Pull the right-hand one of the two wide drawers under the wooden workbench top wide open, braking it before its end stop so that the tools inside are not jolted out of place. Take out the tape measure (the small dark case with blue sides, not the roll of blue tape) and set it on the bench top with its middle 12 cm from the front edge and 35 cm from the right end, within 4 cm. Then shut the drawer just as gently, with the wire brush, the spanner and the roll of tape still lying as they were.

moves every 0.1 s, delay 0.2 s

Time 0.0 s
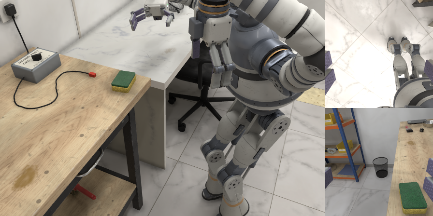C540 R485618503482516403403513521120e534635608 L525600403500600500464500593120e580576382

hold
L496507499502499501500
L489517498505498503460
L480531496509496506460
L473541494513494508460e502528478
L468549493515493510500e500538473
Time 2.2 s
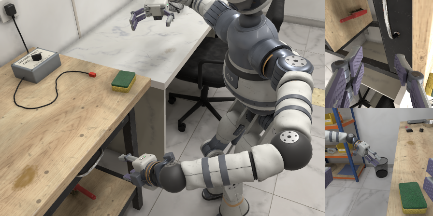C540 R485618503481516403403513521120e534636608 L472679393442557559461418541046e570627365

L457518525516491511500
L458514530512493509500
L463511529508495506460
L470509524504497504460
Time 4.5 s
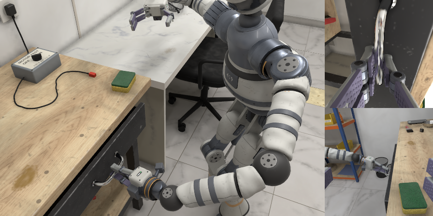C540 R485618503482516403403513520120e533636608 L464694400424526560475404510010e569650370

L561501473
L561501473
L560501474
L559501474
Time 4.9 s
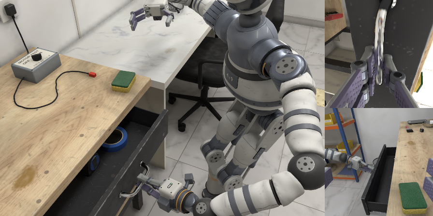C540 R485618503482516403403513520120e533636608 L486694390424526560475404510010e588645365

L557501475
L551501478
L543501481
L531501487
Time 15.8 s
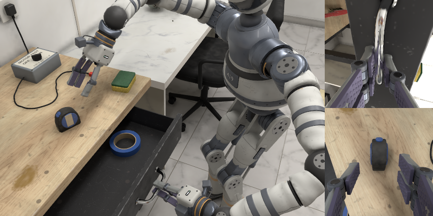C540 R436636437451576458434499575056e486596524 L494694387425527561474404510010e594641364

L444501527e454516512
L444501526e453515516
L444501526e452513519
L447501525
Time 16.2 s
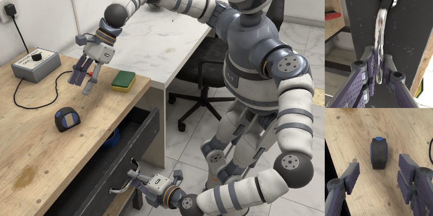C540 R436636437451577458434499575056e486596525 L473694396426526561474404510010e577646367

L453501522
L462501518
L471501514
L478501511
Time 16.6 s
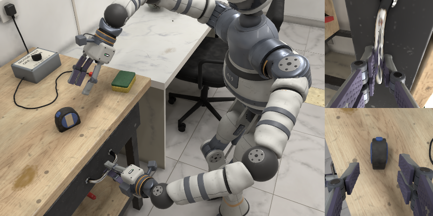C540 R436635437451577458434499575056e486596525 L456694404426526562475404510010e560650374

L482501509
L484501508
L485501507
L487501507499500500500
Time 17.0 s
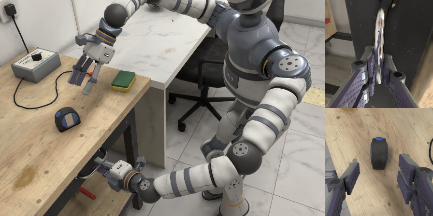C540 R436635437452577458434499575056e486596525 L446694408426526561475404510010e551651380

L490501505499500500532
hold
L494501503
hold
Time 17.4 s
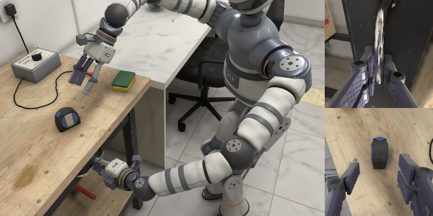C540 R437635437451577458434499575056e486596525 L444694409426526561475404510010e547652383

hold
hold
hold
hold
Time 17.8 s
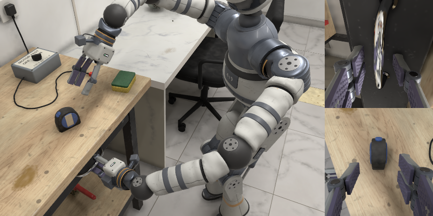C540 R436636437452577458434499575056e486596525 L442694410426527561475404511043e546652384

hold
hold
hold
L510499494
L522497487
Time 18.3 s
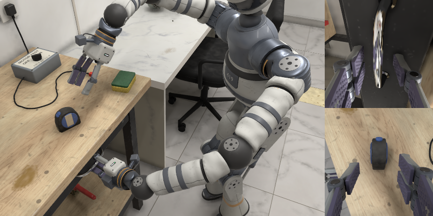C540 R436635437452577458434499575056e486596525 L442694410425527561475404511042e546652384

L534495478
L541493474
L542493473
L540494475
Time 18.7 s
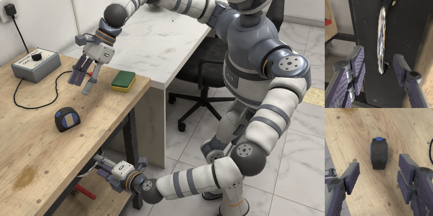C540 R436635437452577458434499575056e486596525 L449693406425527561475404511042e553650378

L531496481
L522497487
L512498494
hold
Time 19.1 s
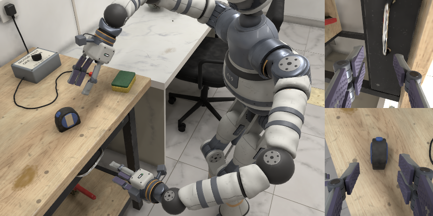C540 R436635437452577458434499575056e486596525 L463690397425527560475404511042e567646369

hold
L500501500
hold
hold
hold
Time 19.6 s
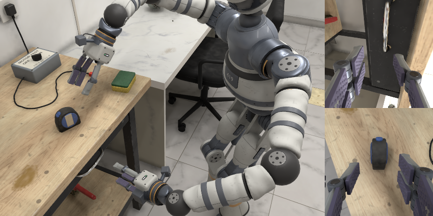C540 R436636437452577458434499575056e486596525 L466690395425527561475404511042e570646368

hold
hold
hold
hold
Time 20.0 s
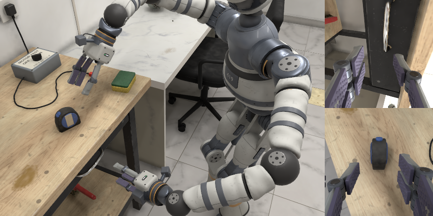C540 R436636437452577458434499575056e486596525 L466690395425527561475404511042e570646368

hold
hold
hold
hold
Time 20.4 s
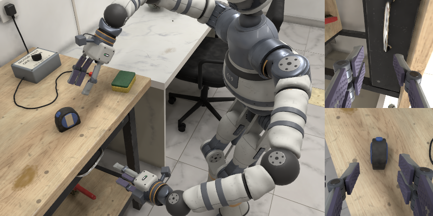C540 R436636437452577458434499575056e486596525 L466690395425527561475404511042e570646368

done
